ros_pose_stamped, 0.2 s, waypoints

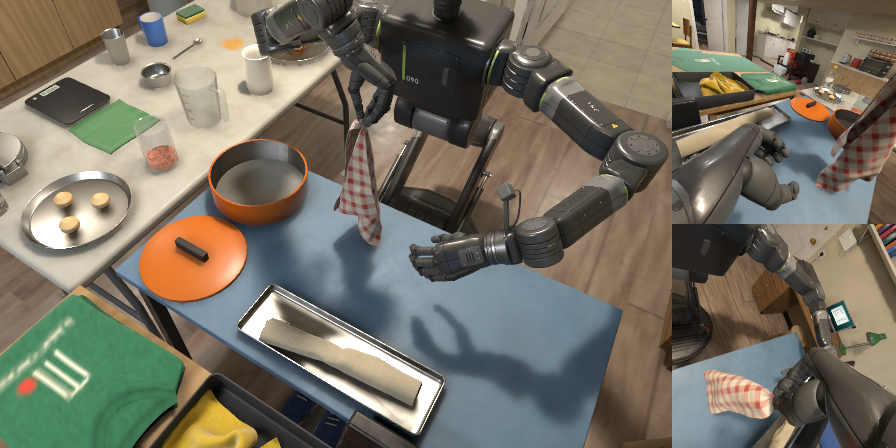R 484 33 1115, 25 0 -97, -49 86 -13, 0, tips 16 36 124, 21 47 125, 5 47 124, -13 47 122, -27 49 110. L 547 219 910, -35 -69 -64, -89 45 0, 36, tips 15 -21 125, 21 -72 125, 4 -73 125, -12 -73 121, -28 -75 109. Base. Camera 1166 395 1691, -55 -35 -76, -54 84 0
right_pose: {position: {x: 0.4844, y: 0.0331, z: 1.1151}, orientation: {x: -0.259, y: 0.958, z: -0.033, w: 0.121}}
right_gripper: {position: 0.0000}
right_thumb: {thumb_x: 0.0160, thumb_y: 0.0357, thumb_z: 0.1235}
right_index: {index_x: 0.0208, index_y: 0.0470, index_z: 0.1245}
right_middle: {middle_x: 0.0053, middle_y: 0.0467, middle_z: 0.1243}
right_ring: {ring_x: -0.0128, ring_y: 0.0472, ring_z: 0.1218}
right_little: {little_x: -0.0275, little_y: 0.0488, little_z: 0.1095}
left_pose: {position: {x: 0.5473, y: 0.2188, z: 0.9099}, orientation: {x: 0.475, y: -0.770, z: 0.222, w: 0.363}}
left_gripper: {position: 0.0363}
left_thumb: {thumb_x: 0.0150, thumb_y: -0.0213, thumb_z: 0.1247}
left_index: {index_x: 0.0209, index_y: -0.0724, index_z: 0.1250}
left_middle: {middle_x: 0.0044, middle_y: -0.0727, middle_z: 0.1251}
left_ring: {ring_x: -0.0123, ring_y: -0.0729, ring_z: 0.1211}
left_little: {little_x: -0.0277, little_y: -0.0747, little_z: 0.1089}
base: {forward: 0.0000, left: 0.0000, turn_left: 0.000}

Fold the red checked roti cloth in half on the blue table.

right_pose: {position: {x: 0.4844, y: 0.0332, z: 1.1067}, orientation: {x: -0.259, y: 0.958, z: -0.032, w: 0.121}}
right_thumb: {thumb_x: 0.0189, thumb_y: 0.0644, thumb_z: 0.1105}
right_index: {index_x: 0.0189, index_y: 0.0304, index_z: 0.1163}
right_middle: {middle_x: 0.0050, middle_y: 0.0393, middle_z: 0.1202}
right_ring: {ring_x: -0.0127, ring_y: 0.0474, ring_z: 0.1218}
left_pose: {position: {x: 0.5525, y: 0.2174, z: 0.9110}, orientation: {x: 0.463, y: -0.773, z: 0.224, w: 0.372}}
left_gripper: {position: 0.0362}
left_thumb: {thumb_x: 0.0145, thumb_y: -0.0214, thumb_z: 0.1239}
left_index: {index_x: 0.0209, index_y: -0.0724, index_z: 0.1249}
left_middle: {middle_x: 0.0044, middle_y: -0.0728, middle_z: 0.1251}
left_ring: {ring_x: -0.0124, ring_y: -0.0728, ring_z: 0.1211}
